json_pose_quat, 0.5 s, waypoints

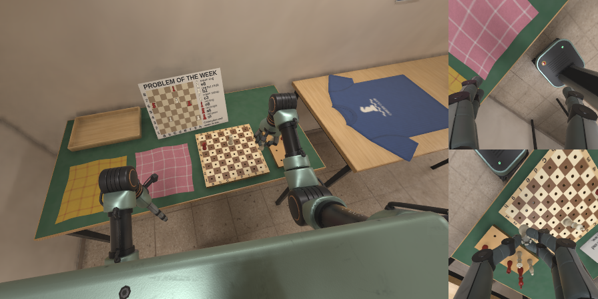R 538 -249 185, 4 5 -100, 63 78 7, 4, tips 0 -10 145, 12 13 146, -12 10 147. L 346 232 158, 0 0 -100, -72 -70 0, 126, tips 0 75 145, 12 -74 147, -12 -74 147. Base. Head -9 57. Camera 122 -11 829, 53 -8 -84, -15 -99 0
{"right": {"position": [0.538, -0.249, 0.185], "rotation": [0.011, 0.332, 0.943, 0.032], "gripper": 0.004, "thumb": [0.000, -0.010, 0.145], "index": [0.012, 0.013, 0.146], "middle": [-0.012, 0.010, 0.147]}, "left": {"position": [0.346, 0.232, 0.158], "rotation": [0.000, -0.921, 0.389, 0.002], "gripper": 0.126, "thumb": [0.000, 0.075, 0.145], "index": [0.012, -0.074, 0.147], "middle": [-0.012, -0.074, 0.147]}, "base": [0.000, 0.000, 0.000], "head": [-0.149, 0.999]}

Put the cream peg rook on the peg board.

{"right": {"position": [0.536, -0.252, 0.103], "rotation": [0.014, 0.332, 0.943, 0.037], "gripper": 0.000, "thumb": [0.000, 0.002, 0.140], "index": [0.012, 0.003, 0.142], "middle": [-0.012, 0.002, 0.144]}, "base": [0.000, 0.000, -0.001]}
